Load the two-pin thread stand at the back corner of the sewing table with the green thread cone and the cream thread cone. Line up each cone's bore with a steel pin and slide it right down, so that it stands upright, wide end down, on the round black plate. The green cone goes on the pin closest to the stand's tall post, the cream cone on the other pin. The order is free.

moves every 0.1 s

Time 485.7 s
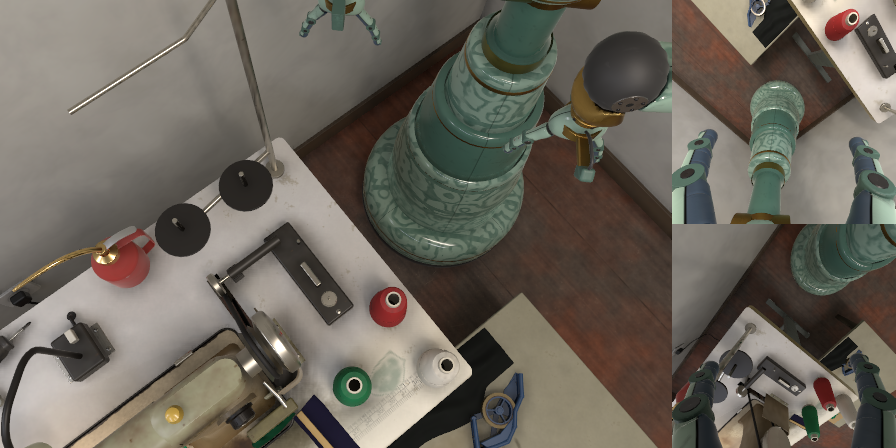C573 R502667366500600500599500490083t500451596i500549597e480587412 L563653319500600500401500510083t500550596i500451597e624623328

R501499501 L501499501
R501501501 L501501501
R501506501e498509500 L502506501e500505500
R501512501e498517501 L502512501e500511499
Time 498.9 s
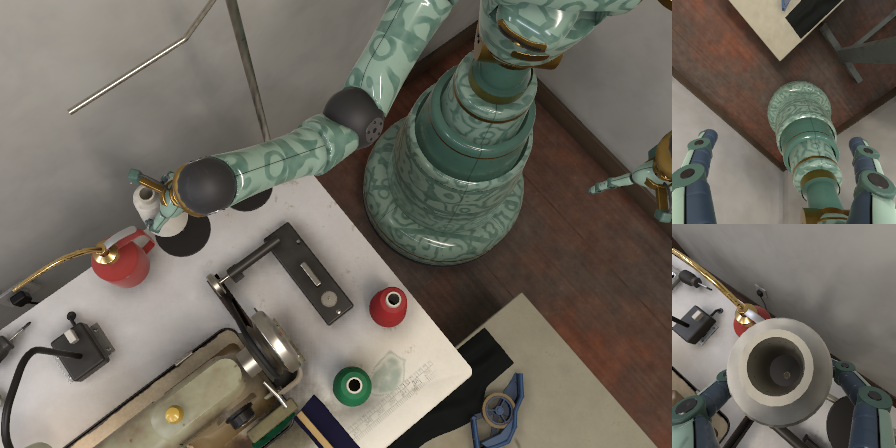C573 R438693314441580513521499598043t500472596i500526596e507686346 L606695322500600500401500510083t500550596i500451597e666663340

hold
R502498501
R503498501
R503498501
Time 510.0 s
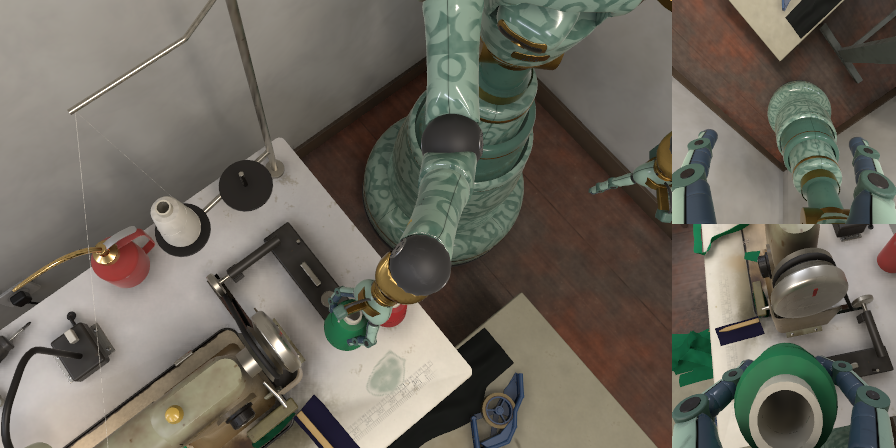C573 R503692276452583473452501588036t500477595i500524596e542689339 L607695322500600500401500510083t500550596i500451597e666663340

R478499550501519500500
R475499549501519501500
R473499547501518502500e500512507
R471500545501518502500e505506504
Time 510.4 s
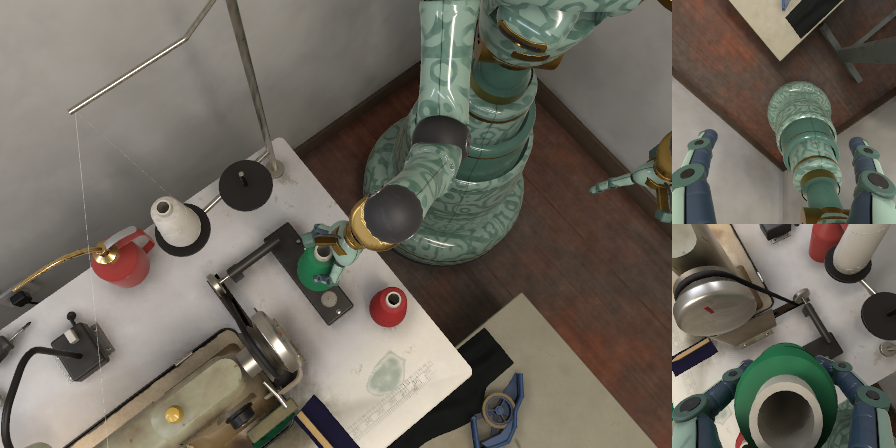C573 R493692297445583488478499598036t500477595i500524596e540697343 L606695322500600500401500510083t500550596i500451597e666663340

R470500544500518502500e504503503
R468500544500518503500e498503503
R467500543500518504500e494503502
R467500543500518504500e492503501
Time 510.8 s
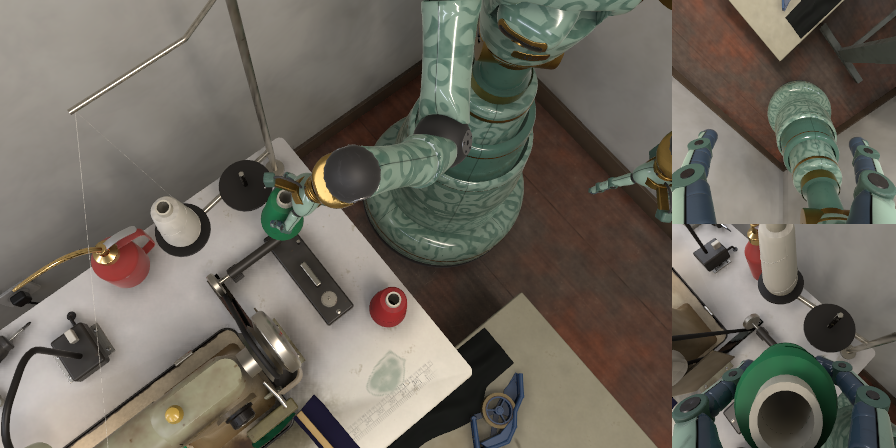C573 R479692316441580504506499600036t500477595i500524596e540699345 L606696322500600500401500510083t500550596i500451597e666663340

R469500541500515504500e488504502
R471500537500510503500e489502501
R477500530500506502500e492499500
R485499521e494499500
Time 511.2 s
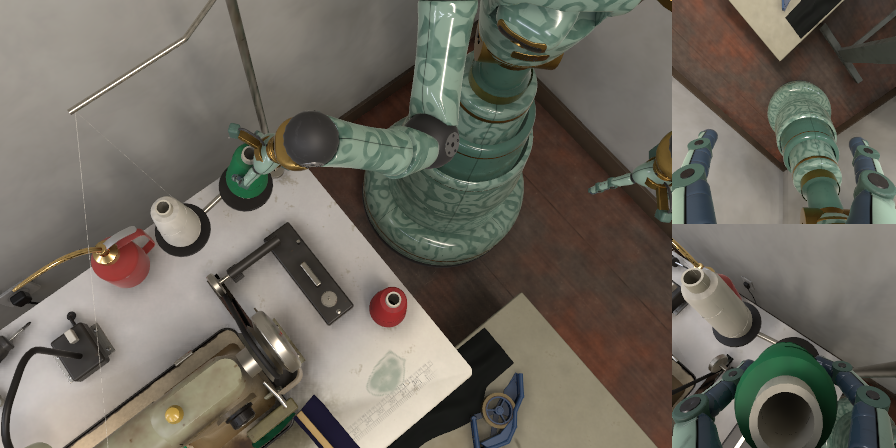C573 R466692332439578514522500597036t500477595i500524596e536700345 L606695322500600500401500510083t500550596i500451597e666663340

R491499513
hold
hold
hold
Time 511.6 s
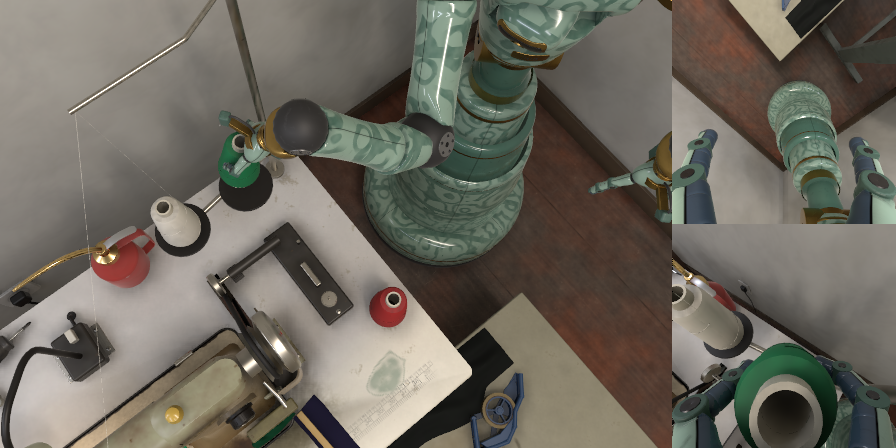C573 R464692335439578515523500597036t500477595i500524596e535700345 L606695322500600500401500510083t500550596i500451597e666663340

hold
hold
R500500500
R500500499
hold
